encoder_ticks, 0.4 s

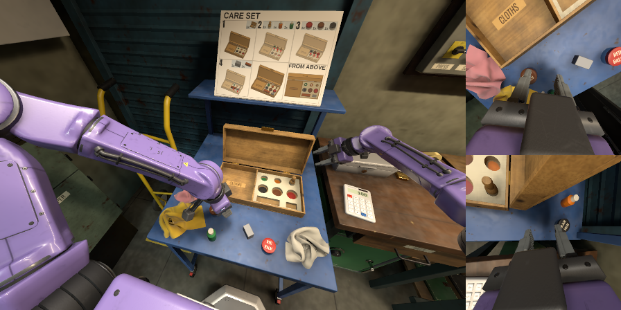R joints 100 34 65 54 -24 -68 -87, 705 -211 921, 27 51 -82, 87 24 44, 45. L joints 151 33 33 139 -63 -46 49, 376 127 907, 21 -12 -97, -67 -74 -6, 49. Torso joints 691. Base. Camera 130 23 1411, 69 20 -69, 27 -96 0
3190,2433,2792,2662,1771,1280,1056,45,3768,2422,2428,3628,1335,1526,2601,49,691,0,0,2048

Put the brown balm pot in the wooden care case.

3189,2433,2792,2662,1771,1280,1056,45,3701,2476,2449,3584,1391,1431,2360,53,691,0,0,2048
